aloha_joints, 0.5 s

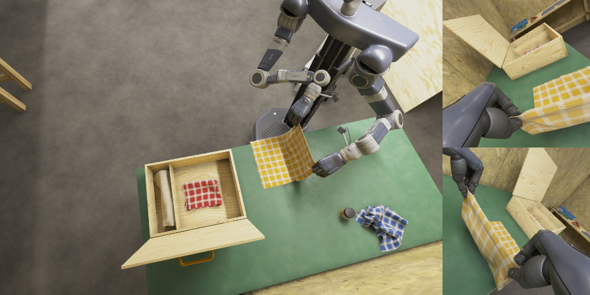R joints -19 49 -75 108 -2 -113 86, 327 140 1005, 21 12 -97, 97 10 22, 0, tips 14 38 125, 17 50 125, 3 48 126, -13 47 122, -27 49 110. L joints 101 51 -79 111 73 -64 -14, 438 349 1001, 19 -16 -97, -95 23 -22, 0, tips 12 -43 124, 18 -52 126, 3 -49 125, -13 -47 122, -27 -49 109. Torso joints 631. Base. Camera 988 321 2060, -25 -29 -92, -75 66 0
[1.771, 0.885, -1.386, 1.934, 1.267, -1.110, -0.250, 0.00, 0.012, -0.043, 0.124, 0.018, -0.052, 0.126, 0.003, -0.049, 0.125, -0.013, -0.047, 0.122, -0.027, -0.049, 0.109, -0.339, 0.863, -1.311, 1.888, -0.039, -1.980, 1.505, 0.00, 0.014, 0.038, 0.125, 0.017, 0.050, 0.125, 0.003, 0.048, 0.126, -0.013, 0.047, 0.122, -0.027, 0.049, 0.110, 0.631, 0.000, 0.000, 0.000]

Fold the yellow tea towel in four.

[1.746, 0.889, -1.385, 1.925, 1.250, -1.105, -0.231, 0.00, 0.017, -0.064, 0.115, 0.020, -0.037, 0.120, 0.005, -0.044, 0.122, -0.013, -0.047, 0.122, -0.027, -0.049, 0.109, -0.314, 0.858, -1.313, 1.892, -0.035, -1.963, 1.497, 0.00, 0.018, 0.062, 0.115, 0.019, 0.037, 0.120, 0.005, 0.041, 0.123, -0.013, 0.047, 0.122, -0.027, 0.048, 0.110, 0.631, -0.053, 0.029, -0.001]
